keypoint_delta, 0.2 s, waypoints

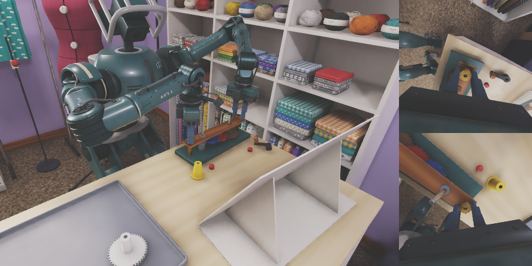R -14 434 702, 0 100 0, 10 0 -99, 25. L 170 434 880, -1 100 -2, 80 0 -61, 25. Base. Camera 520, 2 51 86, 100 -4 0

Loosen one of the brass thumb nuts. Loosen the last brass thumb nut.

R500500500497500515503500486 L499500499512500491486500508
